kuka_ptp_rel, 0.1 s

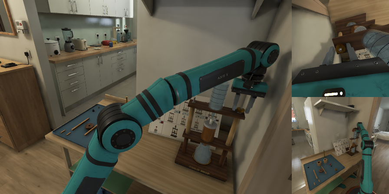R joints 69 23 50 0 107 -44, 349 -739 361, 0 0 -100, 42 91 0, 38. Base. Camera -217 -338 676, 90 -1 -44, 1 -100 4

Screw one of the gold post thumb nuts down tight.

PTP_REL {A1 0.00, A2 0.02, A3 0.00, A4 -0.02, A5 -0.02, A6 -10.00}
